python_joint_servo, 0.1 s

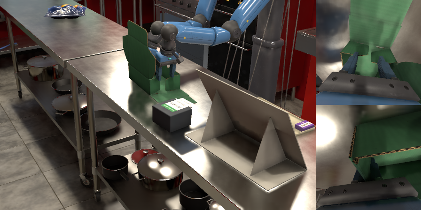R joints -12 17 86 -6 -78 16, 619 -125 1003, 42 -2 -91, 7 100 1, 16. L joints -6 36 66 13 -104 -85, 625 108 1055, -4 -21 -98, 100 -7 -3, 58. Torso joints 845. Base. Camera 1587 1640 1801, -46 -77 -44, -86 52 0
right.servo_j([-0.210, 0.291, 1.494, -0.112, -1.364, 0.282])
right.gripper.move(0.016)
left.servo_j([-0.105, 0.630, 1.159, 0.227, -1.809, -1.481])
left.gripper.move(0.058)
torso.move(0.845)
base.move(0.000, 0.000, 0.000)

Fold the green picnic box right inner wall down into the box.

right.servo_j([-0.202, 0.298, 1.477, -0.115, -1.359, 0.278])
right.gripper.move(0.008)
left.servo_j([-0.108, 0.621, 1.134, 0.221, -1.767, -1.488])
torso.move(0.844)
